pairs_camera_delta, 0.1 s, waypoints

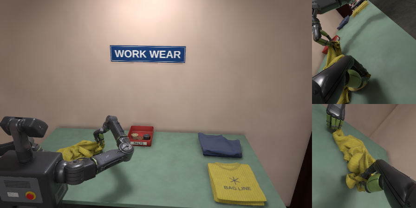R -406 283 1636, 0 92 39, -94 -13 30, 0, tips 15 35 125, 22 50 126, 8 49 127, -13 47 122, -28 49 109. L -688 419 1474, -1 93 37, -98 6 -19, 0, tips 15 -37 125, 21 -53 126, 2 -49 125, -12 -47 122, -27 -49 110. Base. Camera 994, 0 -93 -37

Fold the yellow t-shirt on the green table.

R: position x=+19 y=-1 z=+1 rotation rx=-0.1 ry=-1.0 rz=-0.1 grip=+1 thumb thumb_x=+3 thumb_y=+35 thumb_z=-17 index index_x=-3 index_y=-18 index_z=-8 middle middle_x=-4 middle_y=-12 middle_z=-6 ring ring_x=+0 ring_y=+1 ring_z=+0 little little_x=+0 little_y=+0 little_z=+0 | L: position x=-6 y=-4 z=+0 rotation rx=-0.1 ry=+0.2 rz=+0.2 thumb thumb_x=+4 thumb_y=-34 thumb_z=-16 index index_x=-2 index_y=+20 index_z=-9 middle middle_x=+3 middle_y=+9 middle_z=-5 ring ring_x=+0 ring_y=+0 ring_z=+0 little little_x=+0 little_y=-1 little_z=+0 | base forward=+0 left=+1 turn_left=+0.0
